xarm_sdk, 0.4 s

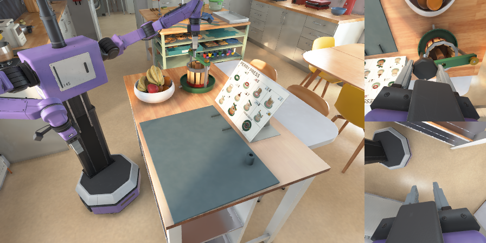R 441 -213 1033, 0 8 -100, 100 0 0, 38. L 401 639 1231, 1 0 -100, -69 73 -1, 57. Base. Camera 1188 -368 1674, -51 58 -64, 75 66 -1
right.set_servo_cartesian([441.1, -213.5, 1033.2, 179.8, -4.6, 89.8])
right.set_gripper_position(344)
left.set_servo_cartesian([400.5, 639.1, 1231.3, -179.7, 0.2, -136.7])
left.set_gripper_position(516)
base.move(0.0, 0.0, 0.0)

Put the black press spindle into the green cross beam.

right.set_servo_cartesian([440.9, -213.5, 1033.2, 179.8, -4.6, 89.8])
left.set_servo_cartesian([351.8, 705.1, 1226.4, -180.2, -0.3, -136.2])
left.set_gripper_position(426)
